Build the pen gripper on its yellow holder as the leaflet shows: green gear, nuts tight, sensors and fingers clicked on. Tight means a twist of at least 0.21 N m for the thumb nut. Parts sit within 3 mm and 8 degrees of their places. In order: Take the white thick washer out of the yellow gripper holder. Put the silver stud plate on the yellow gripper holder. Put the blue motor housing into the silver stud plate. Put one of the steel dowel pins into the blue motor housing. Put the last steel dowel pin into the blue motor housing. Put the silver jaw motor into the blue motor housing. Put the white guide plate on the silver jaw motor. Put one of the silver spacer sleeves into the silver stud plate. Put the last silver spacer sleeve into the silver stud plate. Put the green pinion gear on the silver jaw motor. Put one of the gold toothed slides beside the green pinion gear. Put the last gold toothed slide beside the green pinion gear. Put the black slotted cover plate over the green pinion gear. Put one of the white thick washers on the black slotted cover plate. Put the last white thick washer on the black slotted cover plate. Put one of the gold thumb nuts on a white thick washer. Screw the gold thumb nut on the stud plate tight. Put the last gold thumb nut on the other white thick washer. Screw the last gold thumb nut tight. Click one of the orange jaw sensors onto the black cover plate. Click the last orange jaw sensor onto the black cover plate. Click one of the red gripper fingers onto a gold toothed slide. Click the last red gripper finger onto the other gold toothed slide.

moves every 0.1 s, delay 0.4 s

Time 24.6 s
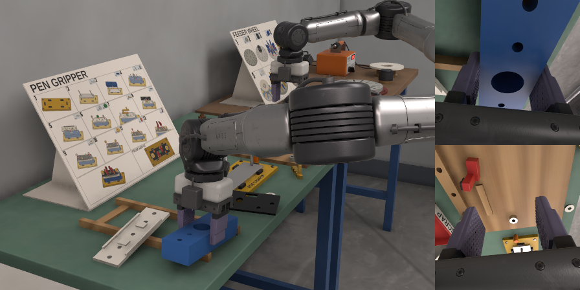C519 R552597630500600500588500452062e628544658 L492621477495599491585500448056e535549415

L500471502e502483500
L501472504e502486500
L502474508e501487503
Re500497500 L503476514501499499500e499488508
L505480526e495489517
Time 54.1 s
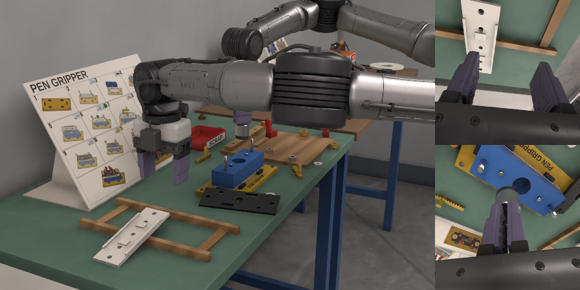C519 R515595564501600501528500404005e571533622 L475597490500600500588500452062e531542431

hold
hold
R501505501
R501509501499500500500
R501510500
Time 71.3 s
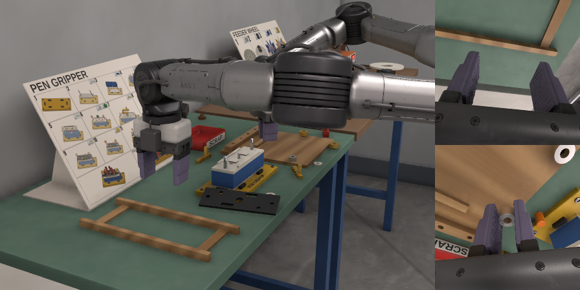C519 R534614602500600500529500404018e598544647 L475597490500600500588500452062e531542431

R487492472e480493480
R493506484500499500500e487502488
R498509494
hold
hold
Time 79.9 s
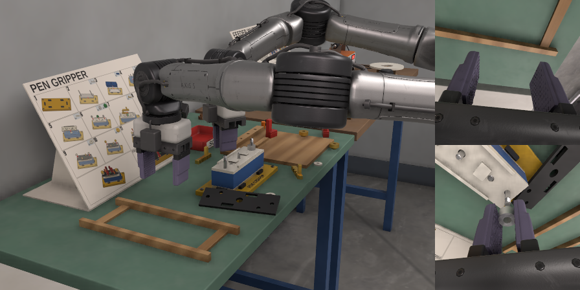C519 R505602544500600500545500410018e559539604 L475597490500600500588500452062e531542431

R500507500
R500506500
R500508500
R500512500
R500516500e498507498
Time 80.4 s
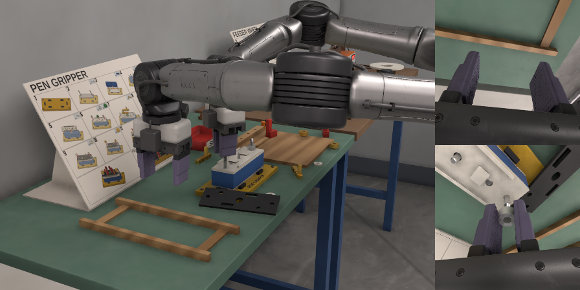C519 R505606544500600500545500410018e558541603 L475597490500600500588500452062e531542431

R500515500e498504497
R500511500
hold
hold
hold
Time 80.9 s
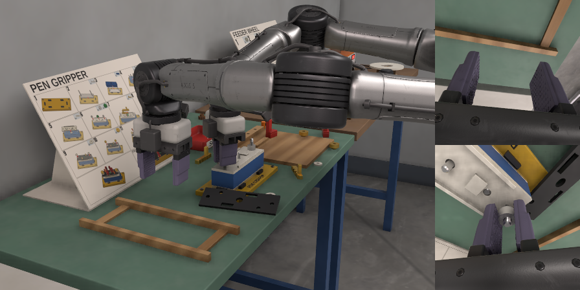C519 R505611544500600500545500411018e558544603 L475597490500600500588500452062e531542431

R500501500500500500510
R500501500500500500508
hold
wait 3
R500494500
R500486500
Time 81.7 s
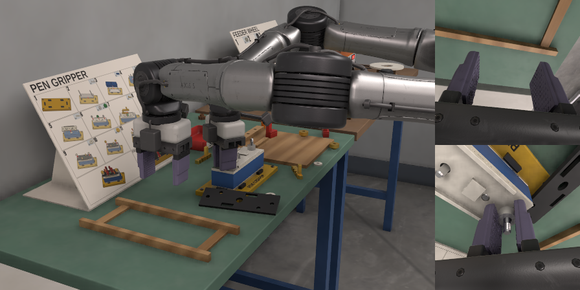C519 R505613544500600500545500411023e557544603 L475597490500600500588500452062e531542431

R500477502
R500470504
R499474514500501500500
R499489531
R500502546500502499500e515500529
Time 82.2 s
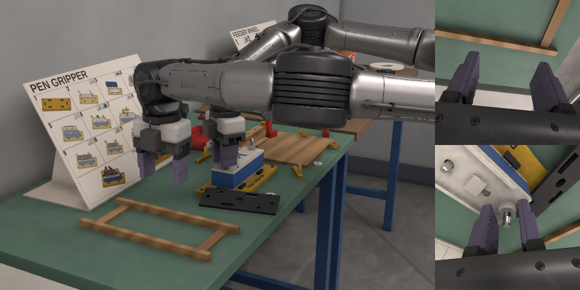C519 R505608544500600500545500410026e558542603 L475597490500600500588500452062e531542431

R500507553500502499500e517501531
R499508555500503500500
R499509555
R500509554500502500500
R500509554501502500500e518505524
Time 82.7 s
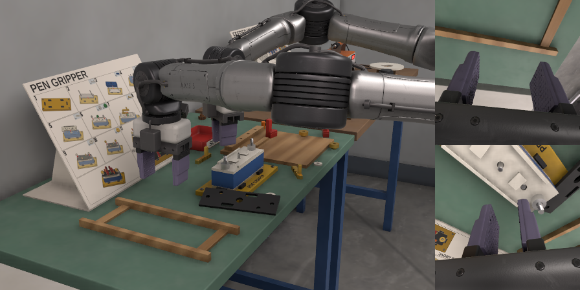C519 R505603562500600500542500409026e564539614 L475597490500600500588500452062e531542431

R499509554501503500500e519503522
R499508554500503500500
R499509554500503500500
R499509554500502500500
R499508554500502500500e514507514
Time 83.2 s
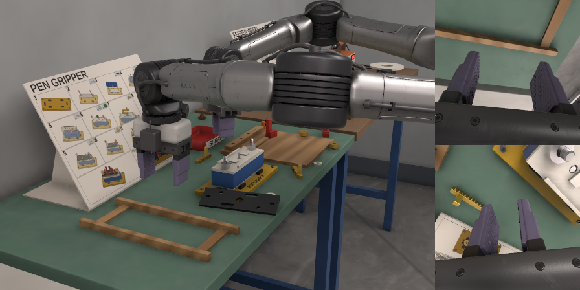C519 R505607587500600500539500408026e573542626 L475597490500600500588500452062e531542431

R499508555500502500500e513507512
R499509554501502500500e510507509
R500509554501503500500e508507507
R499508554
R499509554500502501500
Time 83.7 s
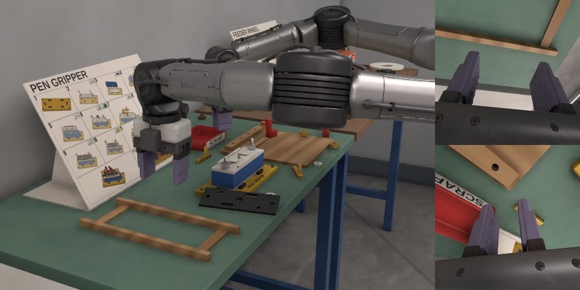C519 R505611616500600499535499406026e581547636 L475597490500600500588500452062e531542431

R499509553500502501500
R499508551500503500500
R499507543
R499505532501501500500
R499503519501501501500
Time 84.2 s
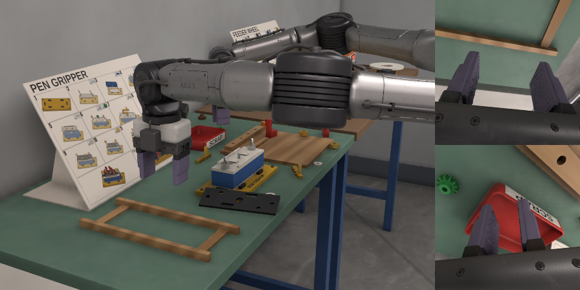C519 R505616644500600499531499405026e584551639 L475597490500600500588500452062e531542431

R499501508
hold
hold
hold
R500505499
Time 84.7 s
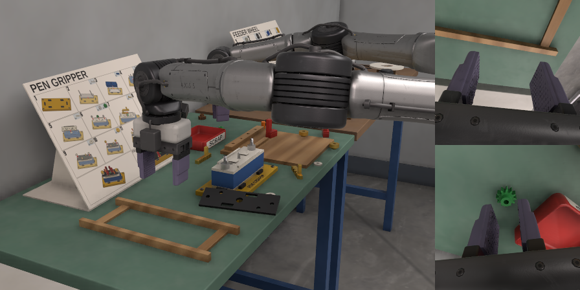C519 R505619662500600500528500404026e581558636 L475597490500600500588500452062e531542431

R500511499
R500515499e495504496
R500515500e495504496
R499512500e496505497
R500509500e498506499
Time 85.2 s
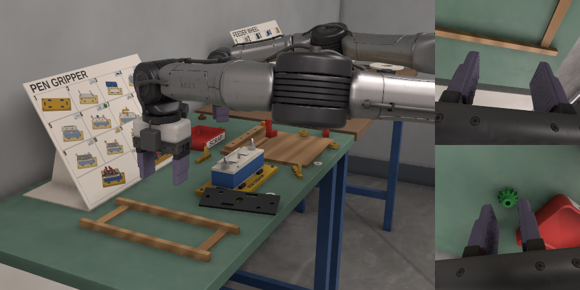C519 R505620662500600500528500404026e581558636 L475597490500600500588500452062e531542431

Re499501500
hold
R499500500
R500500499500500499483
hold
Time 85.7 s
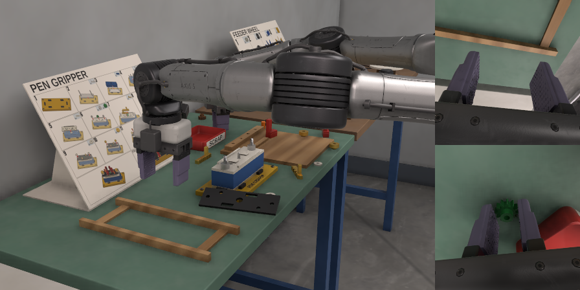C519 R505626662500600500528500404026e579561635 L475597490500600500588500452062e531542431

R500500500500500500500
hold
hold
hold
R500499500
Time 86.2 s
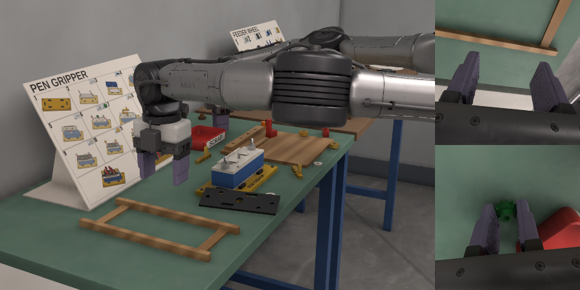C519 R505626661500600500528500404019e579561634 L475597490500600500588500452062e531542431

R500492500500500500496
R500483499
R500477497
R500475494
R501476488
R502478480
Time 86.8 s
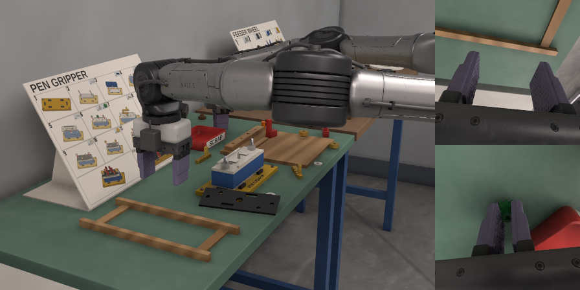C519 R505624662500600500528500404012e580559635 L475597490500600500588500452062e531542431

R504483466
R505488454e511485508
R505493447e506486504
R506495445499501500500e502487501
R505495444e500490499
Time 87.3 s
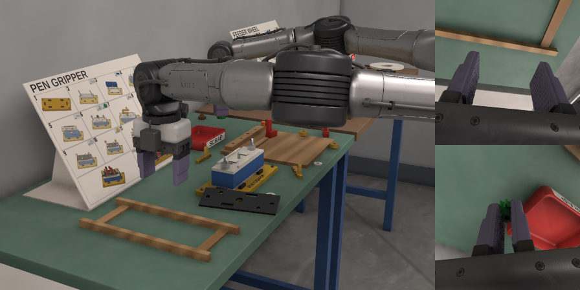C519 R505613656500600500528500404012e583553638 L475597490500600500588500452062e531542431

R505495444
R505495444500501499500
R506496445
R506495445e489491489
R505495445e487492487
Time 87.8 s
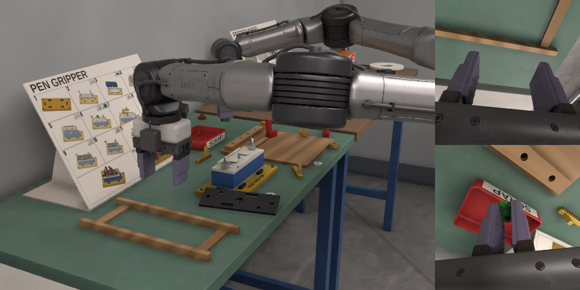C519 R507609630499600500527500404012e587546641 L475597490500600500588500452062e531542431

R505495445499501500500e484492484
R505496445e483493482
R506495445e482493480
R506495445e481494478
R505495446e481495477
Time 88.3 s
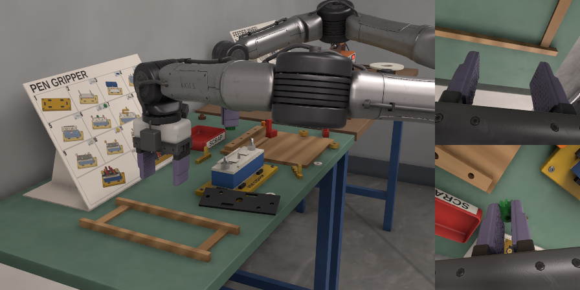C519 R510606601500600501526501404012e582542636 L475597490500600500588500452062e531542431

R504496450500501500500e481495475
R504497461e485495479
R503497473
R502498487
hold
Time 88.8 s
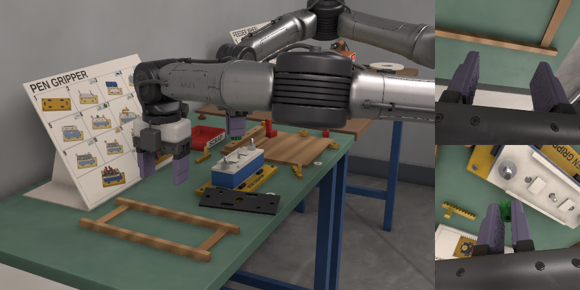C519 R512604573500600500525500403012e572539625 L475597490500600500588500452062e531542431

R500500500
hold
R499501500
R499506500500502500500
R499511500500504500500
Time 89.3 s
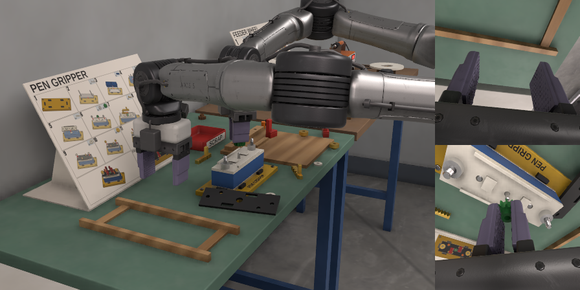C519 R514602560500600500525500403012e568537619 L475597490500600500588500452062e531542431

R500512500500504500500
R500510500500503500500
R500508500
R499508500
R500509500
R500509500
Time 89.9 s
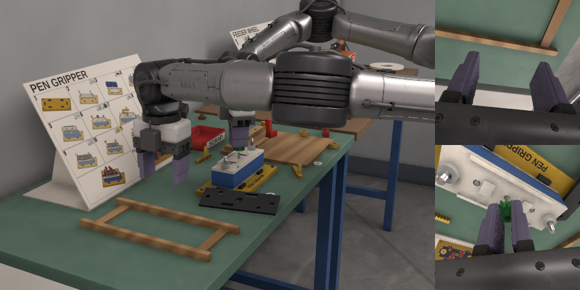C519 R513606560500600500521500402012e567539618 L475597490500600500588500452062e531542431

R500506500
hold
hold
R500501500500500500510
R500501500500500500508
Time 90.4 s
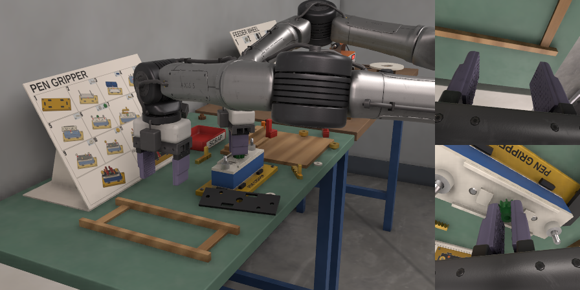C519 R513611560500600500519500402012e566542618 L475597490500600500588500452062e531542431

hold
hold
hold
hold
R500495500
R500486500
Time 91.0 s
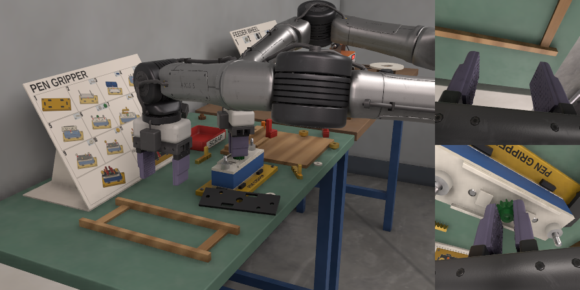C519 R513611560500600500519500402022e566542618 L475597490500600500588500452062e531542431

R498481506500497500500
R494482515500492500500e506491506
R489490524500487500500e507495508
R486501529500483500500
R484509533500482500503
R484511534500481500500
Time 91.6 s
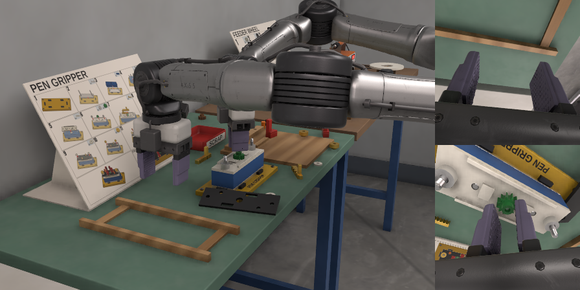C519 R513607561500600500521500402020e567540619 L475597490500600500588500452062e531542431

R484510534500481500500
R484510534500481500500
R484510534500480501500
R484510534500480501500e501508503
R484510534501481500500
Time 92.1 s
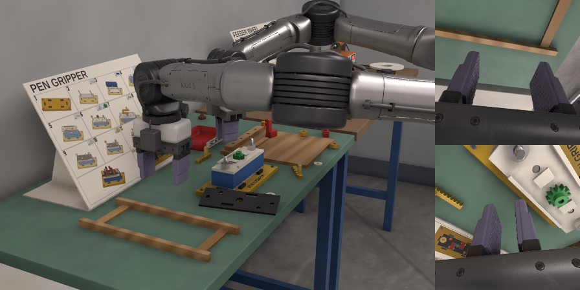C519 R506607576500600500548500412021e570542623 L475597490500600500588500452062e531542431

R484510532501482500500
R487509528500484500500
R491506521500488501500
R494504513500492501500
hold
